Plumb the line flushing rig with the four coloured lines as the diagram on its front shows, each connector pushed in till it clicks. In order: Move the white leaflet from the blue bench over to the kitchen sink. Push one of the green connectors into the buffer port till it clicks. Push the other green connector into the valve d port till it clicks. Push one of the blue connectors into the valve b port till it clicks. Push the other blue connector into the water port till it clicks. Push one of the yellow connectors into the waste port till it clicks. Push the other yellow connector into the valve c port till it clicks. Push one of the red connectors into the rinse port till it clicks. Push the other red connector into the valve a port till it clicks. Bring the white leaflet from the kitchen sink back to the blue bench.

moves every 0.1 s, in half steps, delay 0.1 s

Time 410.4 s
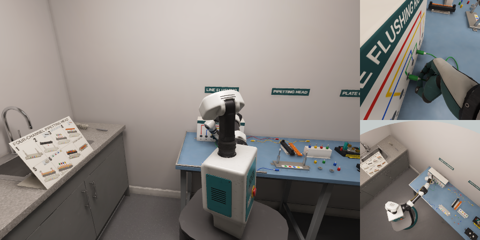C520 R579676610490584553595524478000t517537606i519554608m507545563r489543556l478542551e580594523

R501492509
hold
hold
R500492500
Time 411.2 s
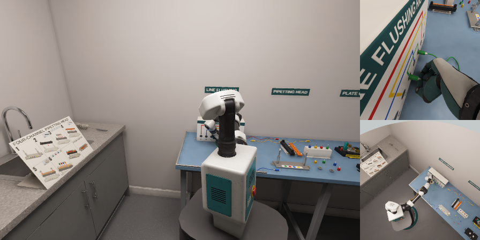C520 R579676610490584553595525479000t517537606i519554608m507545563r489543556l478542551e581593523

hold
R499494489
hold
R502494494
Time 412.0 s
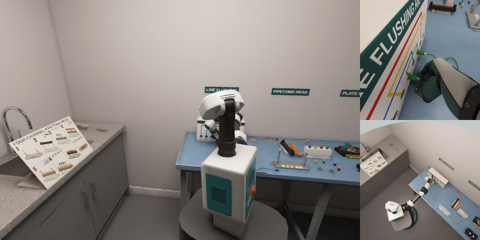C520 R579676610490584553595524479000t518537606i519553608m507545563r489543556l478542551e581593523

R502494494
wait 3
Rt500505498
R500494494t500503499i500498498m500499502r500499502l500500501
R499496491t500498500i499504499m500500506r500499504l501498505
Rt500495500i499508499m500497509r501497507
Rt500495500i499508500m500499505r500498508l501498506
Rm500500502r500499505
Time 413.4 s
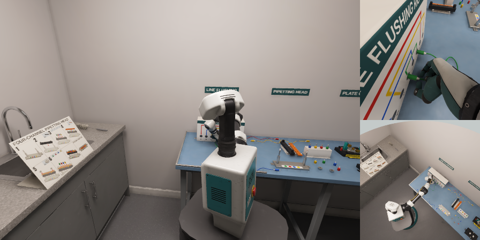C520 R579676610490584553595524479006t518532606i518562608m507543572r490540565l478539559e581593523

R500482487
R501472477
R504462470
R502460467
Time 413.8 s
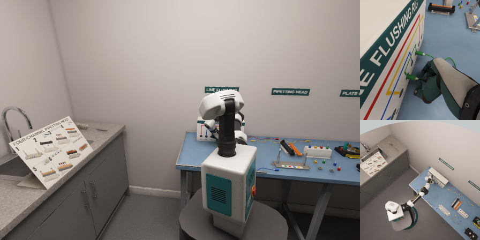C520 R579674608490584553595524479006t518532606i518562608m507543574r490540566l478539559e585592522

R500468473
R500480481
hold
hold
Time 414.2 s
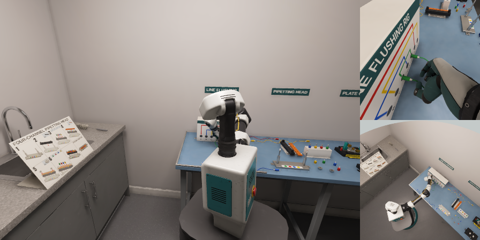C520 R579668603490584553595525479006t518532606i518562608m507543574r490540566l478539559e594592519

hold
R501494496
B495499502
B487498507
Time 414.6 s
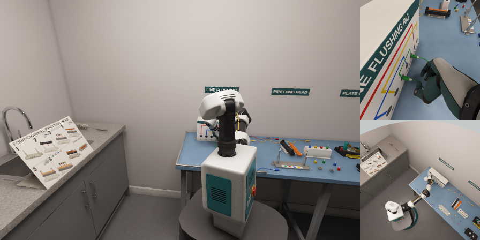C520 R578668603490584553595524479006t518532606i518562608m507543574r490540566l478539559e594592519

B477497512
B468495516
B460493520
B452492525
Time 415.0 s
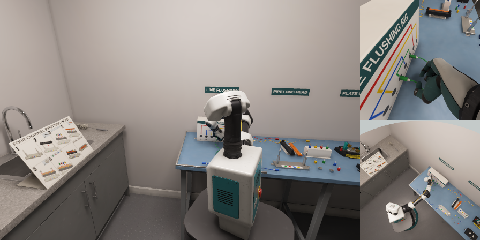C520 R580668600488584552595524482006t518532606i518562608m507543574r490540566l478539559e601592515

B446491528
B441490530
B436488533
B434488535
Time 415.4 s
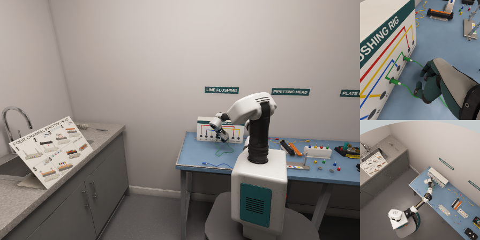C520 R585668594484584551596524489006t518532606i518562608m507543574r490540566l478539559e610592512

B432488536
B432488535
B433488534
B435488533
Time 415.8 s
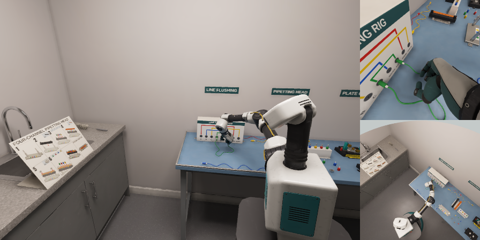C520 R592668586479584550597524499006t518532606i518562608m507543574r490540566l478539559e624592507

B439489532
B445490529
B451492526
B458493522
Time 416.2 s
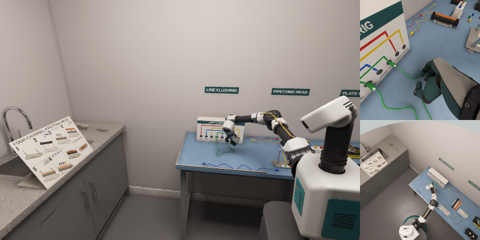C520 R600667579474584547596525509006t518532606i518562608m507543574r490540566l478539559e641592503

B466494517
B475496513
B485498508
hold
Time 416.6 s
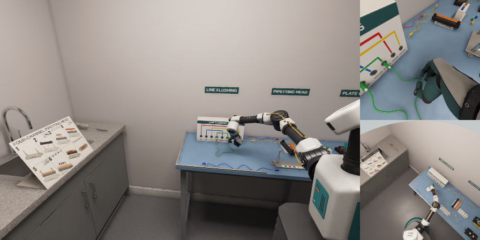C520 R603667576472584546596525513006t518532606i518562608m507543574r490540566l478539559e646592503

hold
hold
hold
hold
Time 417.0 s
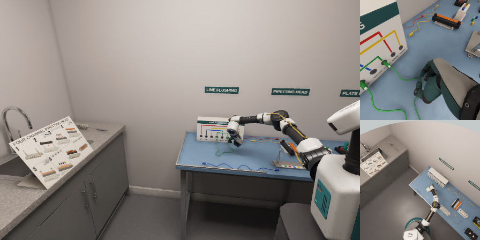C520 R602668576472584546596524514006t518532606i518562608m507543574r490540566l478539559e647592503

hold
R502494494500498500500t500497500i500502500
R493496492500496500500
R480498486501488498500
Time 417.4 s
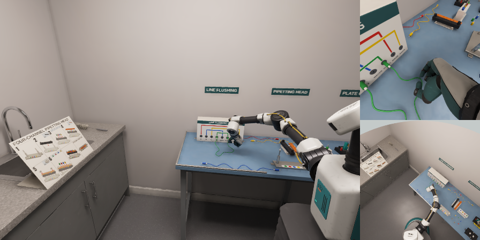C520 R603668576472584546596524514006t518532606i518563608m507543574r490540566l478539559e647592503

R467498481503478497500
R448500469504466495500
R433500459504456495500
R422502450504450495500
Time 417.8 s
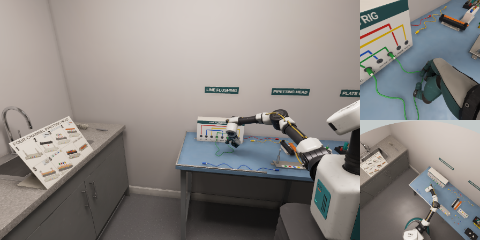C520 R595668572467584542593522529009t518529606i518564608m507543574r490540566l478539559e645590502

R416504442504446495500
R416506435503444493500
R416508429502442494500
R419508425502442494500
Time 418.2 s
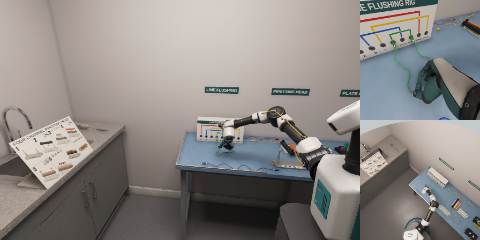C520 R577670561457585530576517562009t518529606i518564608m507543574r490540566l478539559e639584500

R423508420502444494500
R430506415501444496500
R437506416501448496500
R448506424500454497500
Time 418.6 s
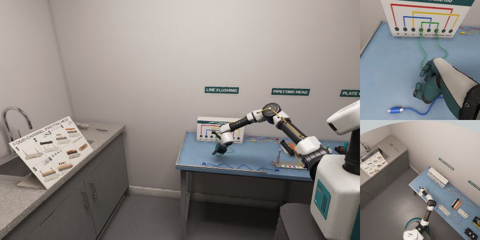C520 R560673544452587512546513588009t518529606i518564608m507543574r490540566l478539559e631579497

R459504436500462497500
R474502453501474498500
R484500466500484500500
R492498481500492500500
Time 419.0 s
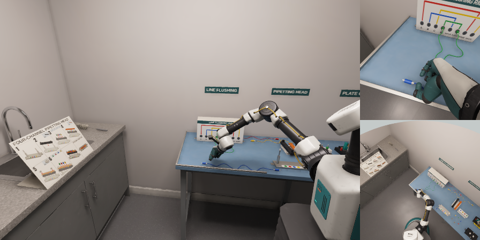C520 R551674531453588499521512597009t518529606i518564608m507543574r490540566l478539559e624575494

R500496490500496500500
R502496494
hold
R501496498
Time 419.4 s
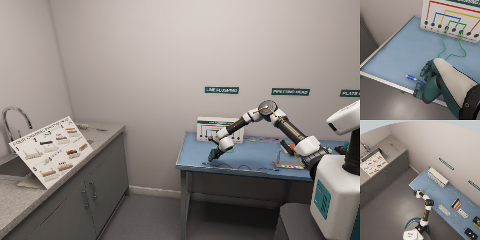C520 R550675528453588497517512598009t518529606i518564608m507543574r490540566l478539559e623574493

hold
R501498498
R500502500
R496508505
R492518509500498500500
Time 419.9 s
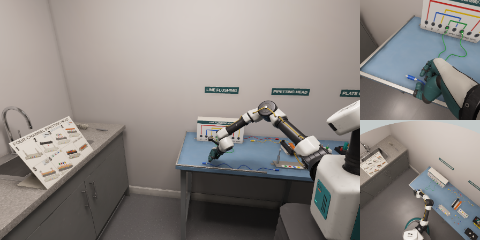C520 R549675529453588497517512598009t518529606i518564608m507543574r490540566l478539559e623574493

R487528513
R487532513
R491530511
R496524505
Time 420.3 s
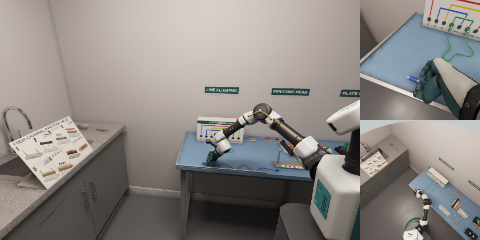C520 R547682532454588497516512598009t518529606i518564608m507543574r490540566l478539559e616577492

R500518500
R501510498
R501504498
hold
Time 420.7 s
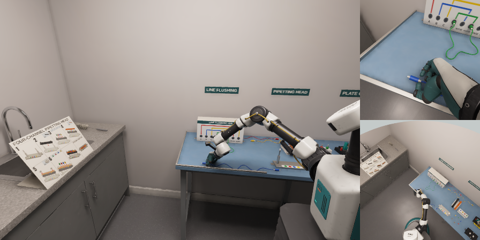C520 R546686533453588497516512598009t518529606i518564608m507543574r490540566l478539559e612580491

hold
R503502497i499501500
Rt500505500i500496500
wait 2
Ri500496501
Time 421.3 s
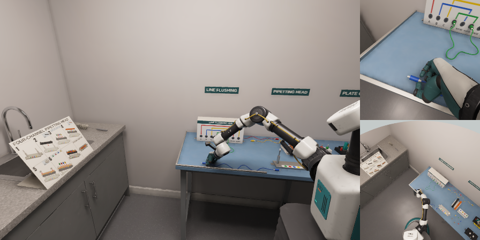C520 R546686533453588497516512598005t518532606i518561607m507543574r490540566l478539559e611580491

Rt499502500i500496501
Ri500496501
Rt500503500i501496501
Rt500500499i500499500
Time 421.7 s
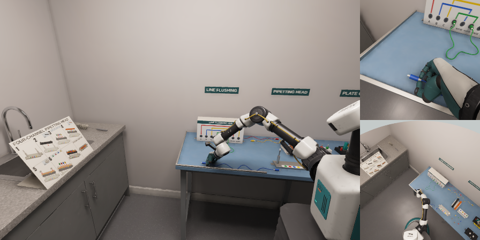C520 R546686533453588497516512598001t517534607i519557607m507543574r490540566l478539559e611580491

Rt501503497i500498498m500501498r500500498l501500498
Rt501504497i500497498m500500497r500500497
Rt501505498i501496498m500500497l501501497
Rm500500497r500500497
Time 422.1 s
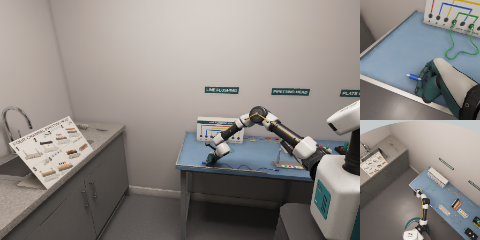C520 R546686533453588497516512598000t518536605i519555606m507544572r490540564l479539558e611581490

Rm500500497r500500497l501500498
Rm500500497l500500498
Rm500500497r500500497l500500498
Rm500500497l500500498
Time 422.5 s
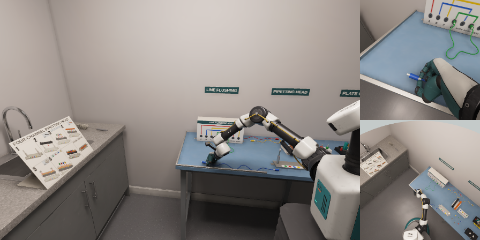C520 R546687533453588497516512598000t518537605i519554606m507543569r490540561l479540555e611581490

R500492497i500496499m500500497r500501497l500501498
R500484497
R501470498i500497500m500501498r500501498l500501498
R503458500t500502499i500498500r500501499
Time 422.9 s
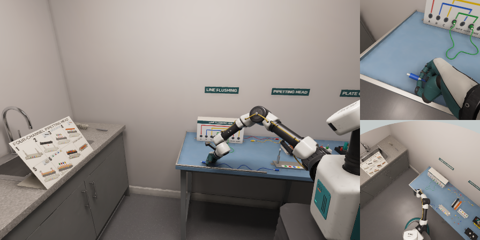C520 R546686533453588497516512598000t518537606i519554607m507543565r490541558l478541553e612580491

R503448503499504502500m500501501r500501501l500500501
R505448504496510502500m500500502
R508452506495522503500m500500503r500500502l501499502
R514458508492532507500r500500502l501499502
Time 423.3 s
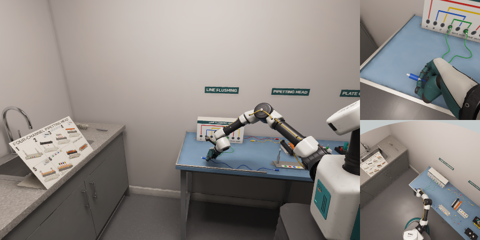C520 R546677533453588497519513597000t518536606i519554608m507544565r490542558l478541553e619576492

R520464511489542507500
R524470509487548507500
R526472506485552509500
R529472503485554509500
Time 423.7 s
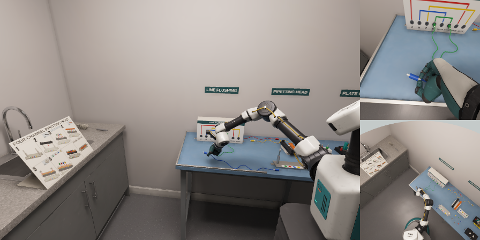C520 R550670536449586505544522587000t518536606i519554608m507544567r490542560l479540555e622574493

R528474500485554509500
R528474497487550507500
R526478493486544504500
R523482490487536503500
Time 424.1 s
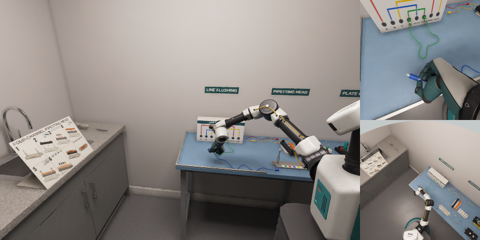C520 R555665537447583516571533561000t518536606i519554608m507544567r490542560l479540555e624573493

R516486493493526502500
R509488495496516502500
R505492497
hold
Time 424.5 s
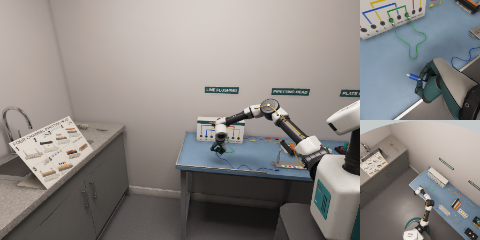C520 R558662536450584521582538544000t518536606i519554608m507544567r490542560l479540555e625572493

hold
hold
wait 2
R501498498
hold
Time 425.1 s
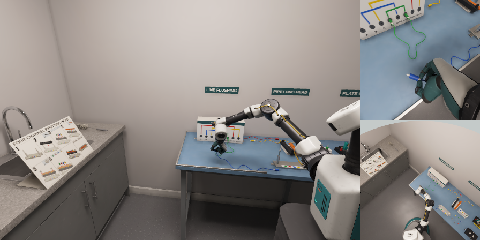C520 R559662536450584521582538543000t518536606i519554608m507544567r490542560l479540555e626572493

hold
hold
B502498499
B508493498
B517485496
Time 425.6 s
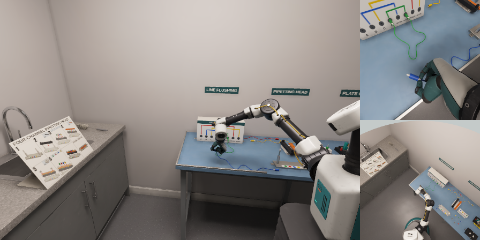C520 R558662537449584521582538543000t518536606i519554608m507544567r490542560l479540555e625572494

B526477494
B534469492
B540464490
B544460489
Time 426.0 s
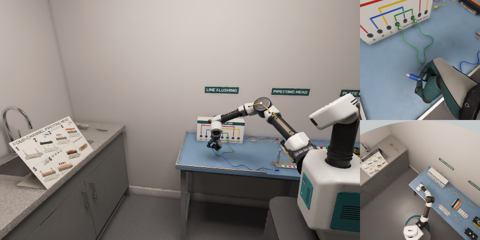C520 R553662551450584522583538541000t518536606i519554608m507544567r490542560l479540555e619573504

B546459489
B546458489
B544460489
B541463489
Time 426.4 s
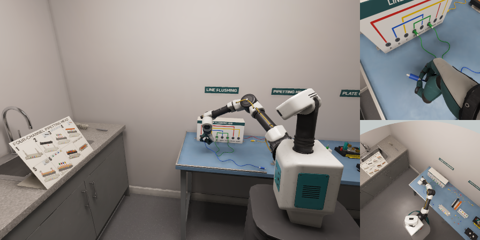C520 R543663576451584524584538539000t518536606i519554608m507544567r490542560l479540555e609572525

B536468491
B529474493
R503492492 B521481495
B511490497
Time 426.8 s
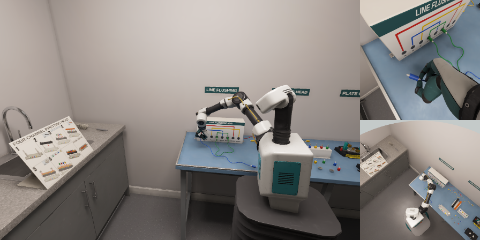C520 R536663594451584525585538537000t518536606i519554608m507544567r490542560l479540555e601572543

hold
hold
hold
hold
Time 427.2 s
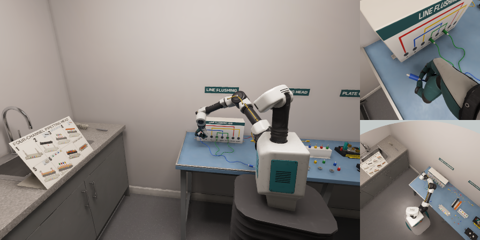C520 R537662595451584525585538537000t518536606i519554608m507544567r490542560l479540555e600572547

hold
hold
hold
hold
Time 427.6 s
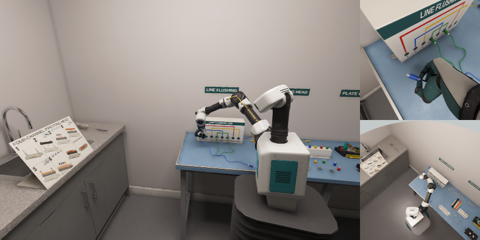C520 R536663596452584525585538536000t518536606i519554608m507544567r490542560l479540555e599572546

hold
hold
R504496498500502500500
R507496500500506500500
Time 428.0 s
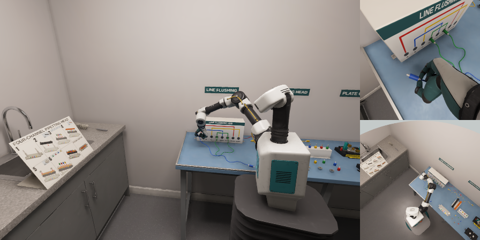C520 R536662595451584525585538536000t518536606i519554608m507544567r490542560l479540555e599572546

R515498503497514501500
R526498508494522501500
R540500513493534500500
R551500518491546499500
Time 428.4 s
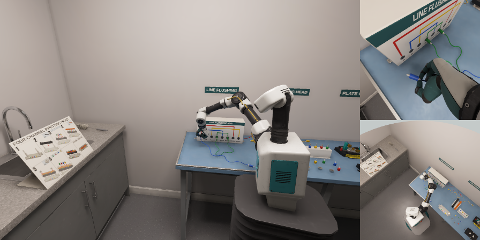C520 R540663597454584529588539525000t518536606i519554608m507544567r490542560l479540555e600573547

R556506517488550499500
R553510514490546500500
R543518512493536500500
R531524511494526498500
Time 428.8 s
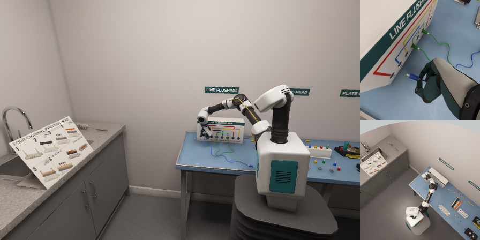C520 R551665601465587536591540492000t518536606i519554608m507544567r490542560l479540555e603577549

R519532511497516498500
R509534508
R505530506
R505520503
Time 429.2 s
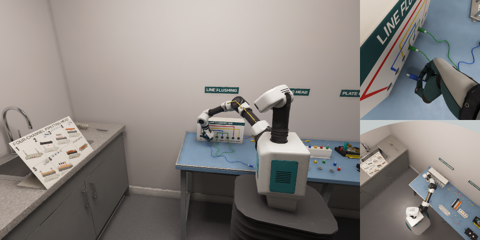C520 R555673604470588537590539482000t518536606i519554608m507544567r490542560l479540555e601582551

R503510499
R502502497
hold
hold
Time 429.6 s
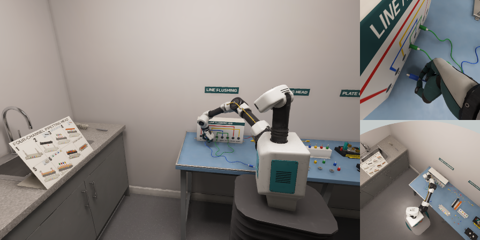C520 R555675604470588537590539482000t518536606i519554608m507544567r490542560l479540555e600583551

hold
R502498501499500502500
R503498507496500502500
R504498515493498500500
R504498519492498502500
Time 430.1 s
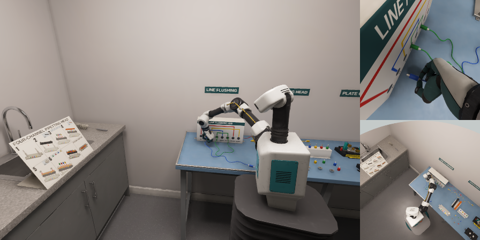C520 R555676605469588535590539481000t518536606i519554608m507544567r490542560l479540555e600584551

R503498521493498503500
R505496518496498502500
R505496513497498501500
R503496509
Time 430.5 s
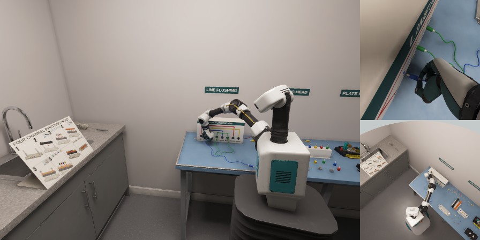C520 R555676610468590531590539481000t518536606i519554608m507544567r490542560l479540555e599586552

R503496507
R502494504504502501500
R502496501510504500500
R503496499517508497500t501503499
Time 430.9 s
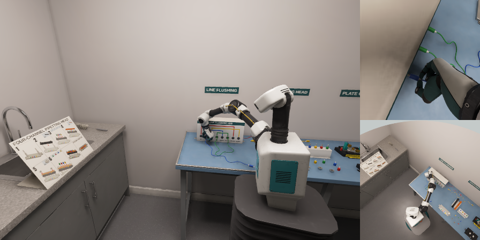C520 R556676612468589532590539481000t517536606i519554608m507544567r490542560l479540555e598587552

R501496498524510497500i501497499
R501496498527510496500t501504499i501497498m500500499r499500499l500500499
R500496500523508499500i501496498m500500498r499501498l500501498
R501496498516506498500t502505498m500500497r500501497
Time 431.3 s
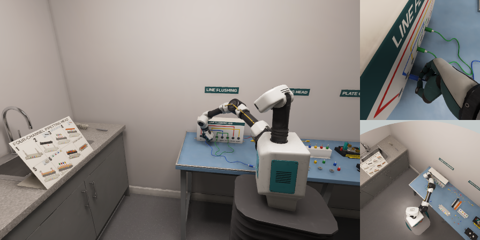C520 R556676612473584547590540481000t516537606i519554608m507544567r490542560l479540554e596585551

R503496499i501495498l500501498
R503496499503502499500m500501498r500501498
Rl500501498
hold
